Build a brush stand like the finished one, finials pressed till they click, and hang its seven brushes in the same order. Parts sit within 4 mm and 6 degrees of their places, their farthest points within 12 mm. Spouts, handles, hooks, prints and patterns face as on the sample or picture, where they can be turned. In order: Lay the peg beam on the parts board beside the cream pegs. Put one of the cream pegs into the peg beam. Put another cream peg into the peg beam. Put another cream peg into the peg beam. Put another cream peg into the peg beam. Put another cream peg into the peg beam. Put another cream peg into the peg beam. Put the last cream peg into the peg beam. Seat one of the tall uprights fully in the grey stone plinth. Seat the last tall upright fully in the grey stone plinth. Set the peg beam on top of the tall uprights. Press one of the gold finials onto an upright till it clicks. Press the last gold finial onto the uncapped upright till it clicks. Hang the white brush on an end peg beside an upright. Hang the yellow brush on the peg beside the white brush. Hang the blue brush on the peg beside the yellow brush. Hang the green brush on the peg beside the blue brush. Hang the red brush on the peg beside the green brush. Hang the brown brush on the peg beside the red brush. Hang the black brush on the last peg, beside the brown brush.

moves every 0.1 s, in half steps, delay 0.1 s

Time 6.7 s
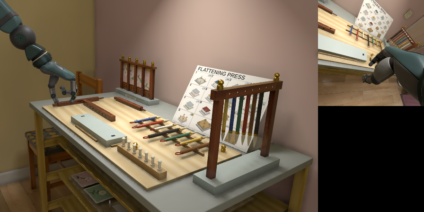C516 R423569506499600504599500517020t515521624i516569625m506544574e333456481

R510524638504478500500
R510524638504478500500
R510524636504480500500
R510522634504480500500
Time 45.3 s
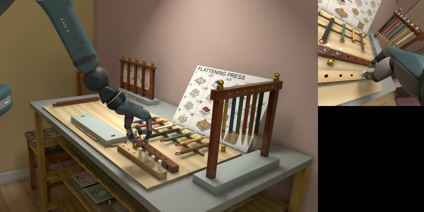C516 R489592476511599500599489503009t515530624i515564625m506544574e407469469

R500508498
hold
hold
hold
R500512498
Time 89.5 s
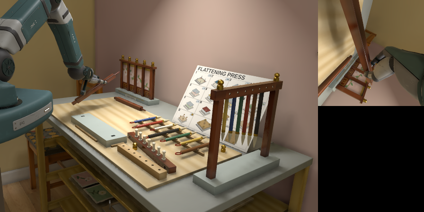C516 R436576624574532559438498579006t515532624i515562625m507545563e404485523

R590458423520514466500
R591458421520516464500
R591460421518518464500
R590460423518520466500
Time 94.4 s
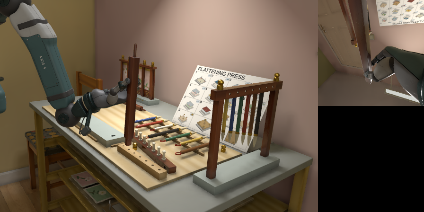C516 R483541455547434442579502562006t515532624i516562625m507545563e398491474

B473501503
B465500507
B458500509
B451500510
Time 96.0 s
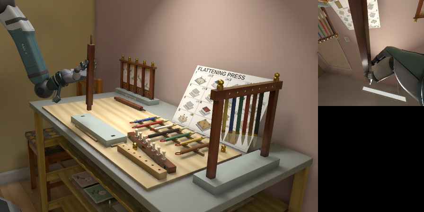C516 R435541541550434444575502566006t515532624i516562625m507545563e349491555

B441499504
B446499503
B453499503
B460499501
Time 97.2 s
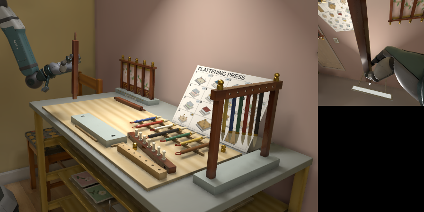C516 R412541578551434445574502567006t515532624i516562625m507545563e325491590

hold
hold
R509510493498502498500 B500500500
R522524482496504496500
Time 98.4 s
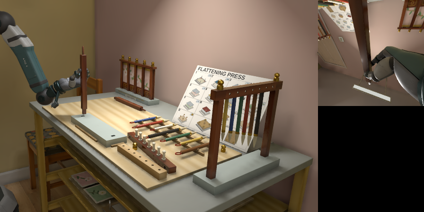C516 R422555571544428446579501562006t515532624i516562625m507545563e334511586

hold
hold
hold
R496500498
R492504497
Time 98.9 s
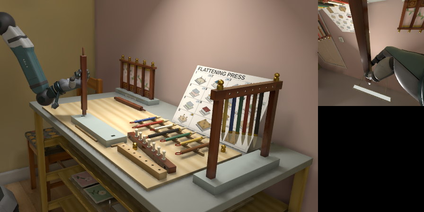C516 R422556571544428446579501562006t515532624i516562625m507545563e334511586

R490504497498502498500
R490504499t504525490
R494506499
R498508500
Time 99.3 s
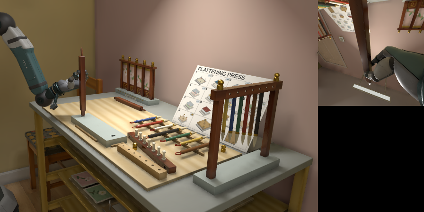C516 R420557570543428446579501561006t516532624i516562625m507545563e334512586

R500508500
R500508500
R500510500
hold
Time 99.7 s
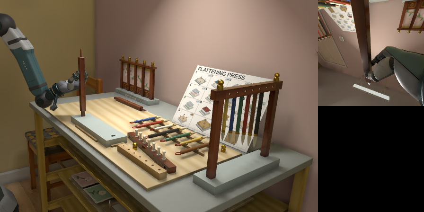C516 R420558570542427446579501561006t516532624i516562625m507545563e334513586

hold
R498500500
R498494500
R500494500
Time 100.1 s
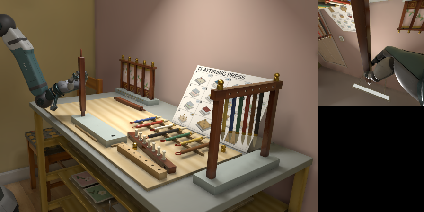C516 R420558570542427446579501561006t516532624i516562625m507545563e334513586

R500494500
hold
hold
hold
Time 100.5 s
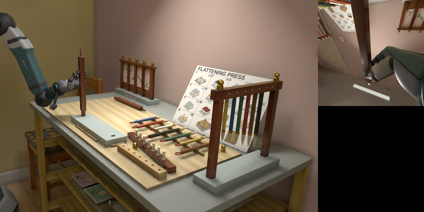C516 R420557570543428446579501561006t516532624i516562625m507545563e334512586

R500498500498502502500
R500500500
R498504500498502502500
R498508498
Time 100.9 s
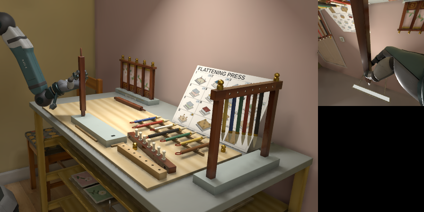C516 R420557570543427446580503560006t516532624i516562625m507545563e334511586

R500508498
R500506500
R500504500
hold
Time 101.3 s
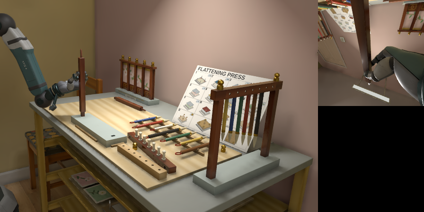C516 R420558570543427446580503560006t516532624i516562625m507545563e334513586

R500504500
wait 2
R498512500
R498520500
R500524500
R500528500
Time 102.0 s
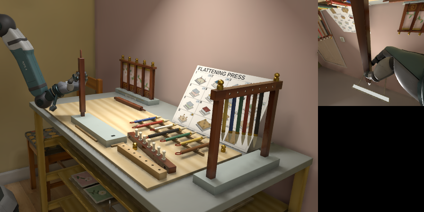C516 R420559570542427447580502560006t515532624i515562625m507545563e335514586

R500530500
R500532500
R500532500
R500532500
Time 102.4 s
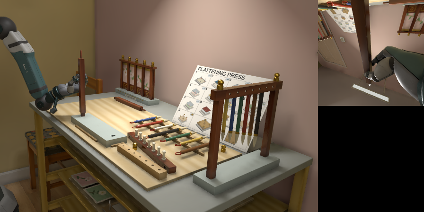C516 R420562570542427447580502560006t513532624i515562625m507545563e335516586

hold
R498520500
hold
hold
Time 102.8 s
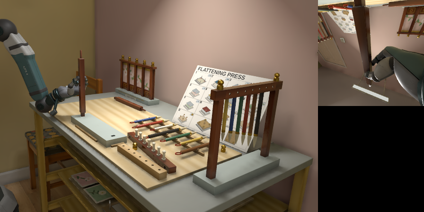C516 R420564570542427447580502560006t513532624i515562625m507545563e336518586

hold
R500512500t503513496i502486495
R498506500500500502500t501500500i500499500
R498504500500500500500t500498500i500502500
Rt500496500i500504500
Rt501491500i500509500m500500502
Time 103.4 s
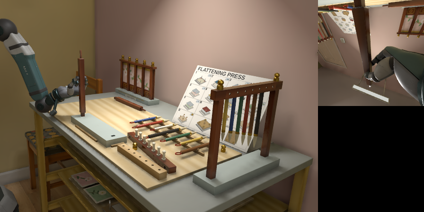C516 R420564570542427447580502560009t513530624i515564626m507545563e336518586

Rt501491500i500509500m500500504
Rt502494500i500505500m500500506
Rt501498500m500500506
R498500502t501500500m499500506
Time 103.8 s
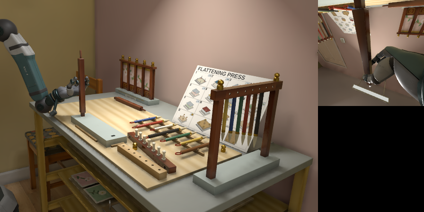C516 R420564570542427447580502560022t514521624i515573626m507545567e336518586

R489500513500498500500m499499505
R479498526502494502500m500500502
R468490541509488507500m500500502
R461478546519480512500t500504501i500494500m500500501
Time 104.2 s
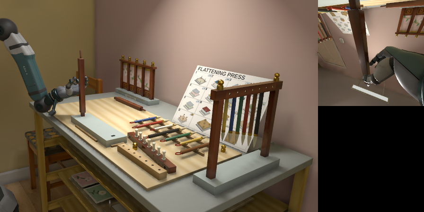C516 R418564573544427447579503562022t515521624i515573626m506544573e335517587

R468464535532476521500
R482454518543474529500t500505500i500494500
R491448507549478533500i500498500
R494448501551480533500t501507498i501492498m500500499
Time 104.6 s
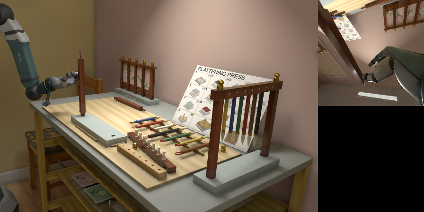C516 R412559580562447442568499573015t515525625i515567626m506544574e330499591

R498448500553484534500t500503500i500498500m500500501
R500448498555488534500t500505499i500494498m500500499
R500448496555492534500t501510498i501490497m500500497
R500448496555496534500t500499500i500501500m500500501
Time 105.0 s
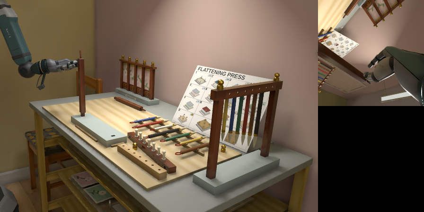C516 R412550580577487438561485578008t515530624i516563625m506544574e315477591

R502448496555500534500i499505502m500500502
R504448496555504534500m500500502
R507450495557506534500
R507452495555510534500
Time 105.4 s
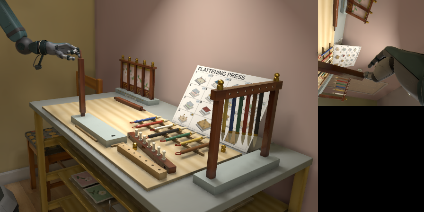C516 R413541579576529442565471570008t515530624i515563625m506544574e298462591

R509454493555514532500
R509454491555518532500
R511456487553522532500
R512460483551524531500
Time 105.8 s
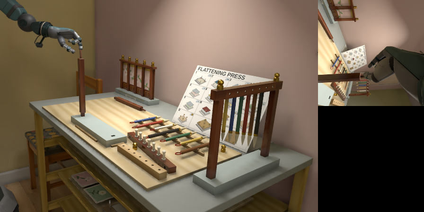C516 R414532578559566454579463549009t515529624i515564626m506544574e287457590

R516466478549528531500
R519470476547532529500
R521476474545534529500
R521480472544536527500
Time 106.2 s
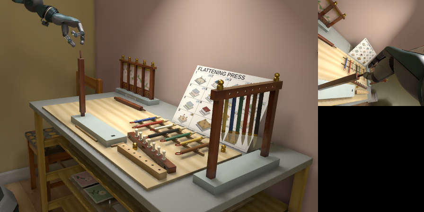C516 R416525575535590473593470520010t515529624i515564626m506544574e289457589

R519490472538534524500
R517502476530530521500
R510516483521522514500
R505524490511512507500
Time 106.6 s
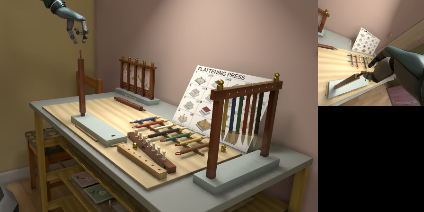C516 R420523571514599494598486490010t515529624i515564626m506544574e297462586

R500522496504506502500
R500516498
R500510498500500500500
hold
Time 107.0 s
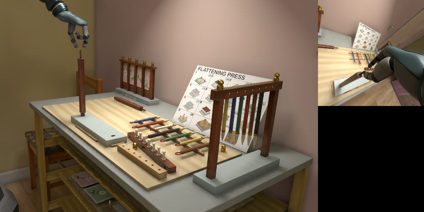C516 R420528569510599499598490484010t515529624i515564626m506544574e300464585

R500502500
hold
hold
hold
R498504500
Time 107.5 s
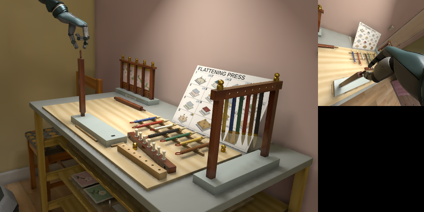C516 R420529569510599499598490484010t515529624i515564626m506544574e300464585

R498512502
R500524502
R500532500t500504501i501494500
R500536500
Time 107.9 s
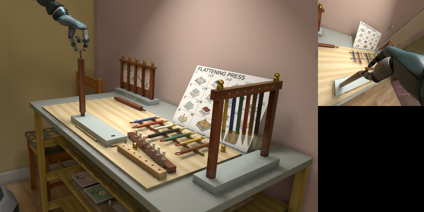C516 R420532570510599499598490484009t515529624i515563626m506544574e300464585

R498534500t500505500i501494500
R500520500t500506500i501494500
R500508500t500506500i501494500
Rt500505500i501493499
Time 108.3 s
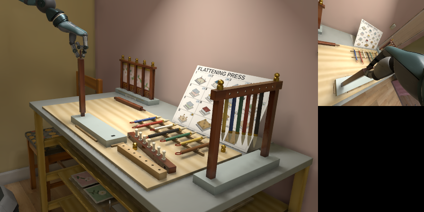C516 R420537570510599499598490484000t515535625i516556626m506544574e302465585

Rt500502499i500496499
Rt500506497i500492497m500500499
R500502500t501510496i501489496m500500497
R500508498t501512496i502489496
R500514498m500500497
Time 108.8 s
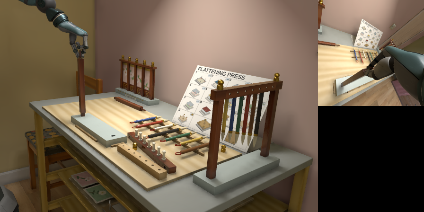C516 R420538570510599499598490484000t515536624i516554626m506544573e302465585

R500520498m500500497
R500526498t502510497m500500497
R502532498
R502538498t502509497i502488495m500500497
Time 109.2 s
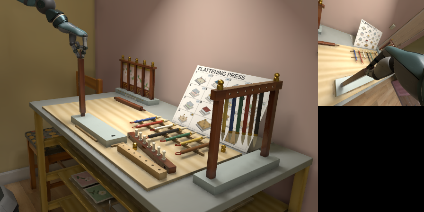C516 R420538569511599498598489484000t515538624i516555626m506544569e302466585

R502542498
R502544498
R502544496m500500497
R502542496
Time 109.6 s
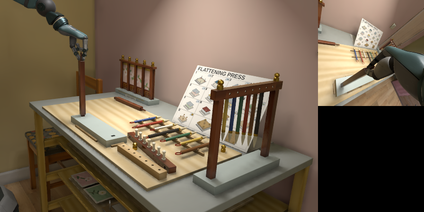C516 R421541569511599498598489484000t514540623i516557626m506544566e303466584

R502538496
Rm500501498
hold
hold
R500514500
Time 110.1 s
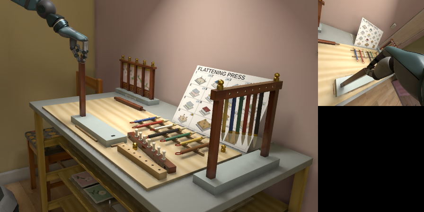C516 R421543569511599498598489484000t514540623i516557626m506545563e304467584

R498498502500500500500
R498494500
Rt501506498i501490497
R498494500t500503499i500497499
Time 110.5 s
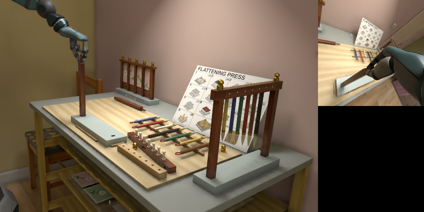C516 R421542570511599499598489484000t515538623i516555626m506545563e303466585

R500494500t500500499i500502500
R500494500t500498500i500504500
Rt500496500i500506500
Rt501491501i499509500m500499505
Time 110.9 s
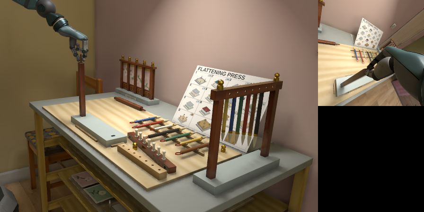C516 R421541570511599498598489484000t514537623i516558626m506545563e302466585

Rt501494501i499506500m500499504
Rm500499508
R500496500t500499500m500500504
R500486500m500501504
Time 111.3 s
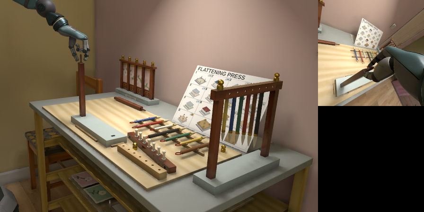C516 R421541569511599498598489484010t515530624i515565626m506544568e302466585

R500474500m500500502
R498458500m500500502
R500450500m500500502
R500454500m500500502
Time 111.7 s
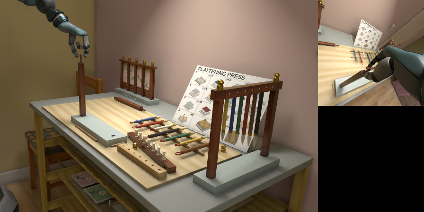C516 R421536569511599498598489484010t515530624i515565626m507544572e301465585

R500468500
R500480500m500500501
R500488500
hold
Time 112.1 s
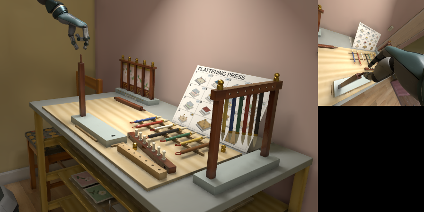C516 R421529569511599498598489484010t515530624i515565626m507544574e300464585

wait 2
Rt500499501
Rt500493502i500508501m499500507
Rt500480503i501520502m498505525
Rt500469501i504528501m497528545
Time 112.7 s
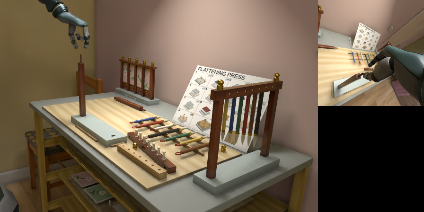C516 R421528570511599498598489484016t515526625i515570627m506543578e300464585

Rt500468497i505529498m502559542
Rt500477496i503522496m503553525
Ri503512497m500536506
Ri503505499m500514500
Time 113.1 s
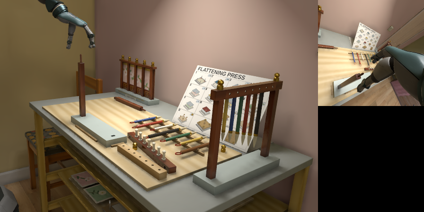C516 R421528570511599498598489484094t515491624i521603625m507597626e300464585

Rm499506499
B501500502
B508500510
B519500526
